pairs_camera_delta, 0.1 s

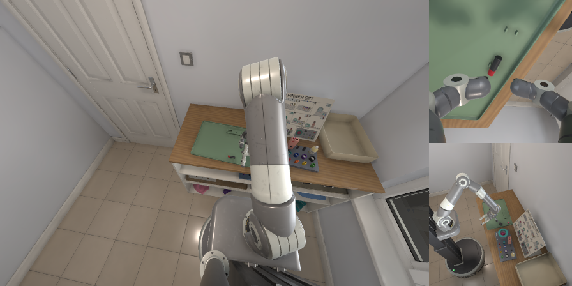R 171 44 900, -35 64 69, 10 75 -65, 22, tips 0 -24 158, 30 122 160, 0 22 161, -30 122 159. Base. Camera 1724, 0 -56 -83

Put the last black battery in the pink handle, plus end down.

position x=-29 y=+21 z=+20 rotation rx=-0.5 ry=+9.8 rz=+7.3 index index_x=+0 index_y=+4 index_z=-4 middle middle_x=+0 middle_y=+0 middle_z=+0 ring ring_x=+0 ring_y=+4 ring_z=-4
